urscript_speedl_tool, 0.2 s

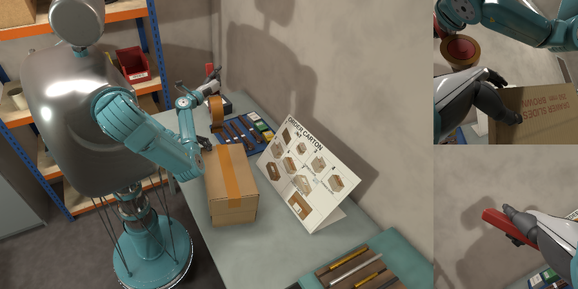R -27 608 1063, 11 4 99, 96 -27 -10, 0, tips 65 97 78, 21 41 75, 5 41 68. L -80 844 805, 61 36 -71, -61 78 -14, 75, tips 15 -2 125, 21 -91 126, 4 -92 125. Base. Camera 1795, -1 70 72, 100 2 0

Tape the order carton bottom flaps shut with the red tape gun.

speedl(in_tool([0.020, 0.064, -0.039, 0.00, 0.34, 0.13]), a=5) # right
rq_move(255) # right
set_thumb([0.000, 0.000, 0.000]) # right
set_index([0.000, 0.000, 0.000]) # right
set_middle([0.000, 0.000, 0.000]) # right
speedl(in_tool([0.020, -0.051, -0.052, 0.00, -0.08, 0.00]), a=5) # left
rq_move(75) # left
set_thumb([0.001, -0.020, 0.000]) # left
set_index([0.000, 0.017, 0.000]) # left
set_middle([0.003, -0.036, 0.005]) # left
set_base([0.000, 0.000, 0.00])
